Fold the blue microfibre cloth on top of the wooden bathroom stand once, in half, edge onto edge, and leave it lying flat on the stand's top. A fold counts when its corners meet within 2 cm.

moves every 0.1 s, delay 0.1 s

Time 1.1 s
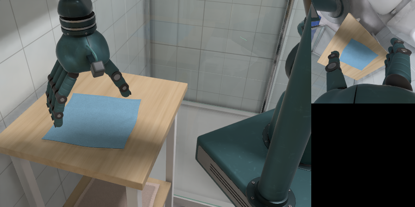C536 R465590377500600500411500454126t500424645i535574647m512574647r488574647l465574647

hold
R501504502500497500500t500503500i500496500m500496500r500496500l500496500
R503509506500491500500t500507500i500493500m500493500r500493500l500493500
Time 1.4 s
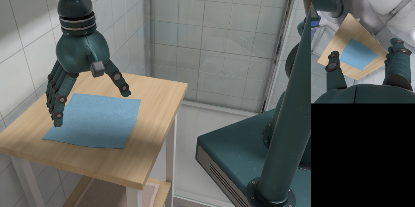C536 R465590377500600500411500454126t500424645i535574647m512574647r488574647l465574647

R504514509500486500500t500510500i500490500m500490500r500490500l500490500
R505517511499483500500t500510499i500490499m500490499r500490499l500490499
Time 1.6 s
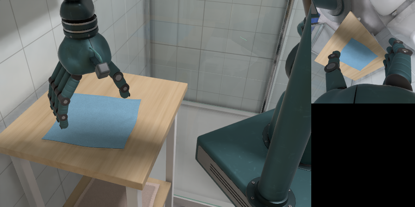C536 R466592379500600500415500447121t500429645i535568647m512568647r488568647l465568647

R505518512499482501500t500509499i500490499m500490499r500490499l500490499
R505519512499482501500t500508500i500490500m500490500r500490500l500490500
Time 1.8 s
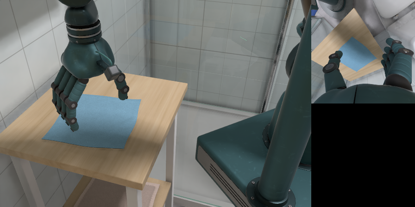C536 R467596381500600499422499437108t500435645i535561647m512561647r488561647l465561647

R505518511500482501500t500507499i500490500m500490500r500490500l500490500
R505518512500482500500t500507499i500489500m500489500r500489500l500489500
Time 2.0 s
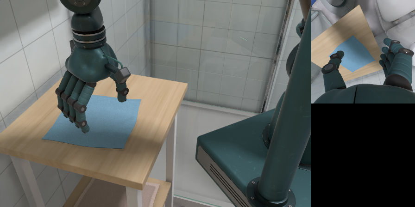C536 R467599383499600499430498428099t500439645i535555647m512555647r488555647l465555647

R505518512500482500500t500507499i500488500m500488500r500488500l500488500
R505518512499482500500t500508500i500488500m500488500r500488500l500488500
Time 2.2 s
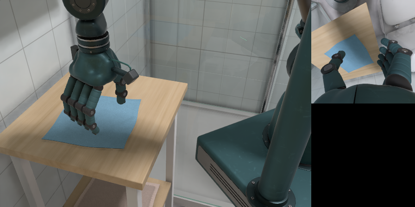C536 R468603386499600499440498420088t500442645i535549646m512549646r488549646l465549646

R505518511499482501500t500509500i500488500m500488500r500488500l500488500
R505518511499482501500t500510500i500490500m500490500r500490500l500490500
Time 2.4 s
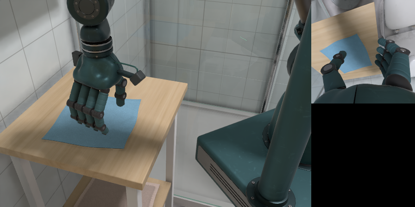C536 R469606388499600498451498413078t500445645i535541647m512541647r488541647l465541647

R506518512500483500500t500511500i500495500m500495500r500495500l500495500
R505518512500483500500t500511500i500496500m500496500r500496500l500496500
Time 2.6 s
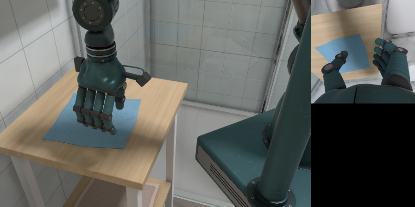C536 R470610390499600497462497408067t500450645i535536647m512536647r488536647l465536647

R505517511500484500500t500511500i500498500m500498500r500498500l500498500
R504514509500486501500t500510500
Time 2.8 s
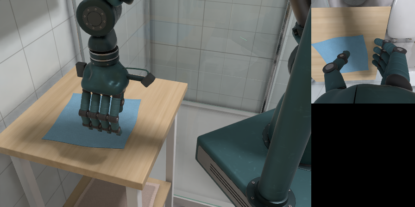C536 R471614393500600497473497404060t500456645i535534647m512534647r488534647l465534647

R502509505500491501500t500507500i500496500m500496500r500496500l500496500
R501504502500496500500t500501500i500499500m500499500r500499500l500499500
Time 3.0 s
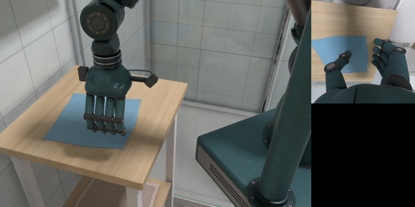C536 R472616394499600497480497402056t500460645i535533647m512533647r488533647l465533647

Rt500502500
Rt500503500i500501500m500501500r500501500l500501500
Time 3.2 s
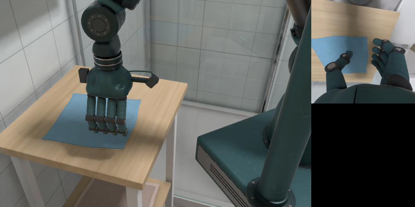C536 R472617394500600497484497401052t500462645i535532647m512532647r488532647l465532647

Ri500501500m500501500r500501500l500501500
R500504501i500498500m500498500r500498500l500498500
R501518503t500505500i500495500m500495500r500495500l500495500
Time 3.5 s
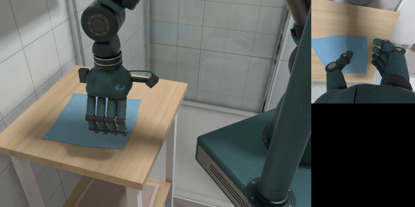C536 R472617394500600497484497401051t500464645i535532647m512532647r488532647l465532647

R501531505500499500500t500506500
R501533504i500495500m500495500r500495500l500495500
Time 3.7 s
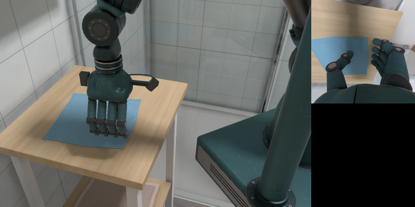C536 R472621395500600497484497401046t500465645i535530647m512530647r488530647l465530647

R501526502t500503500i500499500m500499500r500499500l500499500
R500514500t500509497i500497499m500497499r500497499l500497499
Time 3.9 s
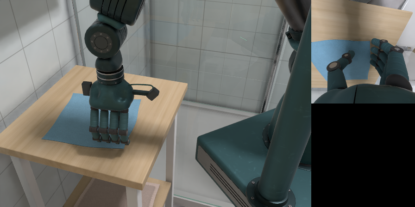C536 R473628396500600497485497401041t500468645i535527647m512527647r488527647l465527647

R500505500t500503499i500499500m500499500r500499500l500499500
Rt500506499i500498500m500498500r500498500l500498500
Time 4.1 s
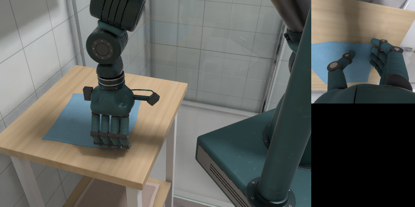C536 R473630396500600497485497401037t500471644i535526646m512526646r488526646l465526646

Rt500511497i500496499m500496499r500496499l500496499
Rt500499500i500500501m500500501r500500501l500500501
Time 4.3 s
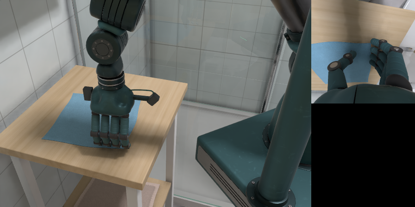C536 R473630396500600497485497401035t500472644i535526646m512526646r488526646l465526646

R500502500t500497501i500501500m500501500r500501500l500501500
R500505500
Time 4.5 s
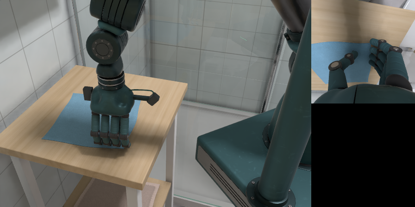C536 R473630396500600497485497401031t500476643i535525646m512525646r488525646l465525646

R500507500499500500500i500501500m500501500r500501500l500501500
R500506500
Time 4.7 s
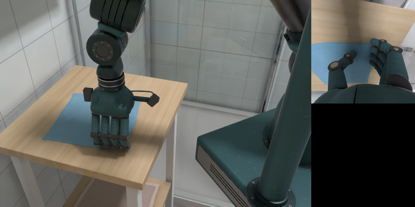C536 R473631396500600497485497401034t500473644i535525646m512525646r488525646l465525646

R500504500
R500504499
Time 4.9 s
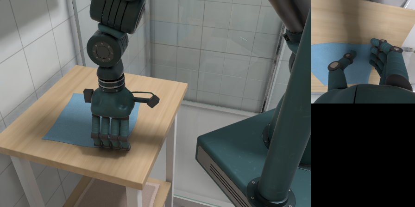C536 R473632396500600496485496401035t500473644i535526646m512526646r488526646l465526646

R500504500t500500501
R501503501t500506499i500497499m500497499r500497499l500497499
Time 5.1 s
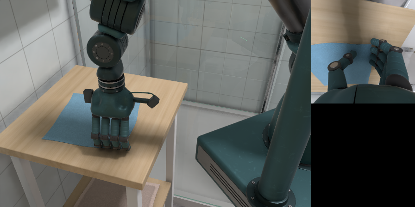C536 R473632396500600497485497401035t500473644i535526647m512526647r488526647l465526647

R501503503t500512497i500495499m500495499r500495499l500495499
R501503503t500515496i500494499m500494499r500494499l500494499
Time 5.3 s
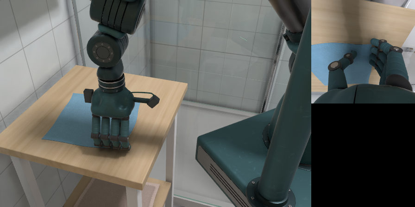C536 R473632396500600497485497401032t500475643i535525646m512525646r488525646l465525646

R501503503t500513496i500494499m500494499r500494499l500494499
R500503503t500510497i500495499m500495499r500495499l500495499
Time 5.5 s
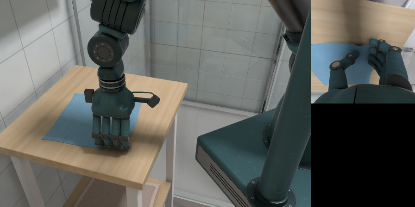C536 R473632397500600496485496401020t500483641i535521646m512521646r488521646l465521646

R501503504t500507498i500495499m500495499r500495499l500495499
R501502504t500505499i500496500m500496500r500496500l500496500
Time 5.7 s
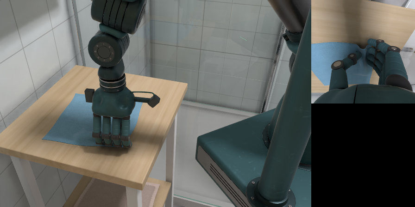C536 R473632397499600496485496401013t500488640i535518645m512518645r488518645l465518645

R501502504t500504499i500496500m500496500r500496500l500496500
R500503504t500504500i500497500m500497500r500496500l500496500
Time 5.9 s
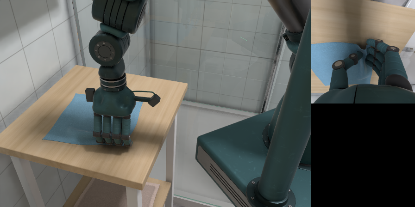C536 R473633398499600496485496401009t500490639i535516645m512516645r488517645l465517644

R500503504t500504500i500497500m500497500
R501503504i500497500m500497500r500497500l500497500
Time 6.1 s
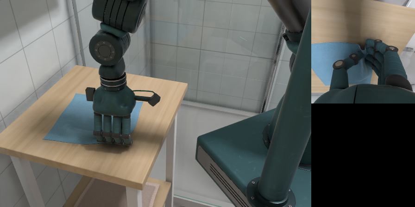C536 R473633399499600496485495401004t500492639i535514645m512514644r488514644l465514644

R501503504t500504499m500497500r500497500l500497500
R501503505501500500500i500497499m500497500r500496500
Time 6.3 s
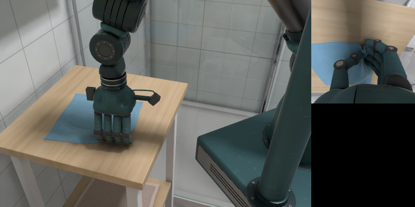C536 R473633399499600496485495401003t500493640i535512645m512513644r488514645l465512644

R501503504t500504499i500497500m500497500l500497500
Rm500497500r500495500
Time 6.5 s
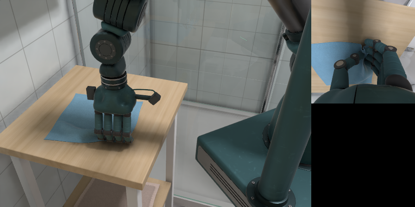C536 R473633400499600496485496401002t500493639i535511645m512512644r488514645l465511644

Rt500504499m500497500
Rt500505499i500498500m500497500r500494499l500498500
hold
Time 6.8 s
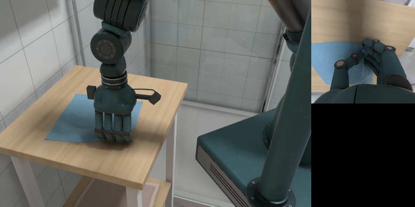C536 R473632400499600496485496401001t500493640i535510645m512512645r488514645l465510644

Rt500505498m500496499
Rt500506498i500498500m500496500r500493499l500498500
hold
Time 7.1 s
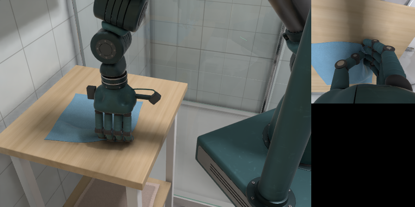C536 R473632400499600496485496401000t500495640i535508645m512510645r488514645l465508644

hold
Rt500505498i500498500m500496500r500496500l500498500
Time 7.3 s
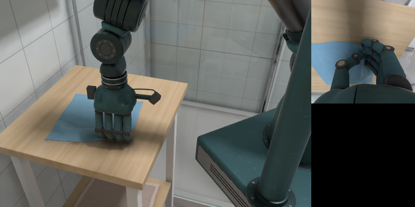C536 R473632400499600496485496401000t500496640i535507645m512510645r488510645l465507644

R501501502
R502492505m500495499r500495499
R502481511500500500500t500506498l500498500
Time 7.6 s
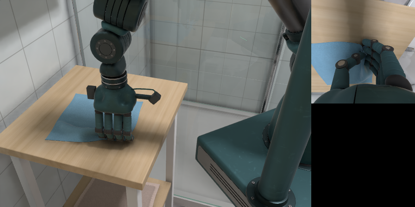C536 R473632401499600496485496401000t500496640i535506645m512510645r488510645l465506644

R504471521498500500500i500499500r500495499
R506469532497500500500m500495499
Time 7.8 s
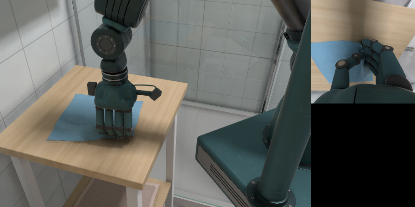C536 R474630402499600496485496401000t500496640i535505645m512509646r488509646l465506644

R508477541495500500500t500507497i500498499r500494498l500499500
R509489543493500500500m500494498l500499500
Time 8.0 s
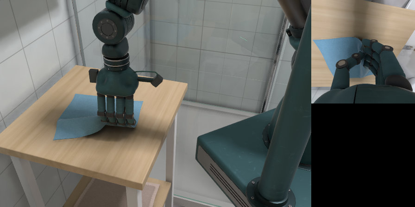C536 R475623408499600494485494401000t500496641i535505645m512510646r488509646l465505644

R509504539492500501500
R507512531493500501500m500493498r500493498l500499500
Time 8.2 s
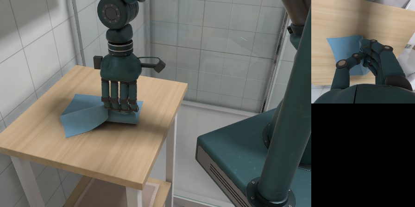C536 R476620417499599489485489402000t500496641i535504644m512509646r488509646l465504644

R504511517
hold
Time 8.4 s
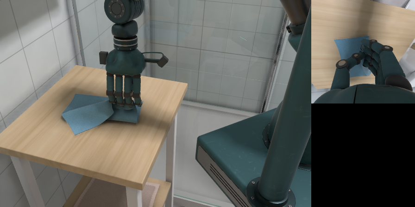C536 R478622423498599484485484402000t500496641i535504644m512509646r488509646l465504644

R500501500500500500500l500499500
Rt500508496i500499500
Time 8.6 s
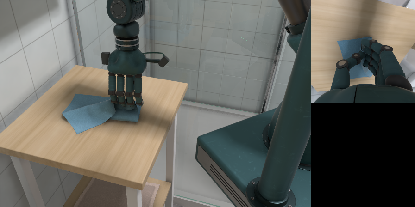C536 R478623425498599483485483403000t500496641i535504644m512509647r488509647l465503644

hold
hold
R505507503498500501500
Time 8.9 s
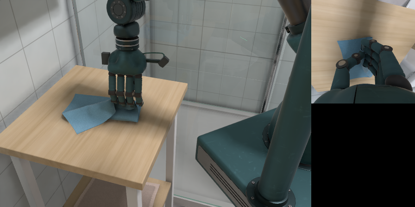C536 R478624425498599483485483403000t500496641i535503644m512509647r488509647l465503644

R509514507497500501500
R509517509497501501500
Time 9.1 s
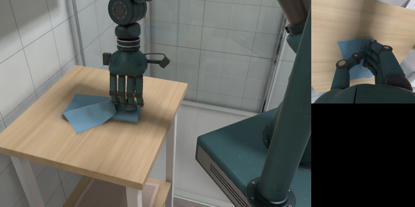C536 R480625426498598481485481403000t500496641i535503644m512509647r488509647l465503644

R505514508
R502508504t500503498i500503501m500497498r500497498l500503500
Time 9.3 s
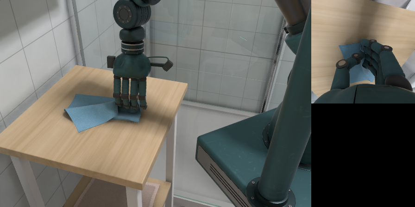C536 R481629427497598480485480403000t500496641i535503644m512509647r488509647l465503644

R500503502t500493501i500509502m500503499r500503499l500509501
Rt500486503i500513502m500507500r500507500l500513502
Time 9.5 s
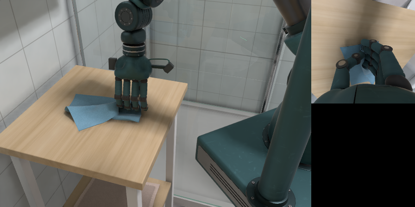C536 R481630428497598480485479403000t500496641i535504644m512509646r488509646l465504644

Rt500484504i500511502m500508501r500508501l500512502
Rt500488503i500507501m500506501r500506501
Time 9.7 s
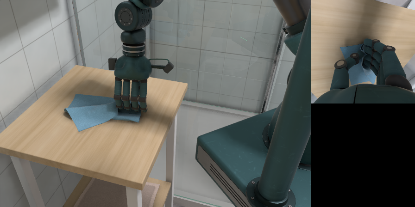C536 R481630428497598480485479403001t500492642i535510646m512511646r488511646l465510645

Rt500493501
Rr500501500l500501500
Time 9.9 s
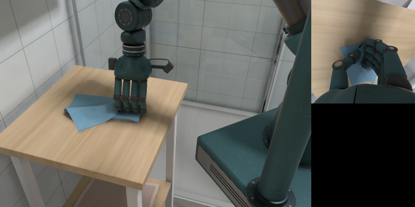C536 R481630428497598480485479403015t500483644i535516646m512516647r488516647l465517646

Rt500499500
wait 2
R500489500499499500500t500496500i500504500m500503500r500504500l500504500
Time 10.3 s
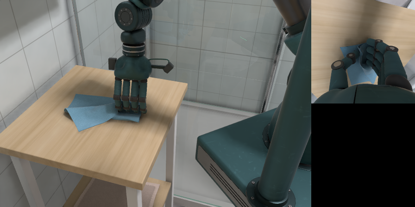C536 R481630428497598480485479403018t500481644i535517647m512517647r488517647l465517646

R498478498t500493500i500507500m500507500r500507500l500507500
R486474492502499500500t500490500i500510500m500510500r500510500l500510500
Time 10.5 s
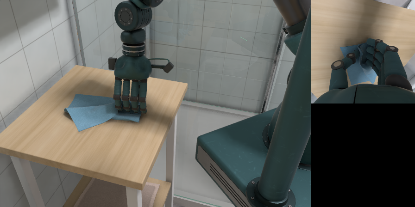C536 R481629428497598479485479403019t500481644i535517647m512518647r488518647l465518646

R472478484505500499500t500488500i500511500m500511500r500511500l500511500
R461487477506500499500t500488500i500510500m500510500r500510500l500510500
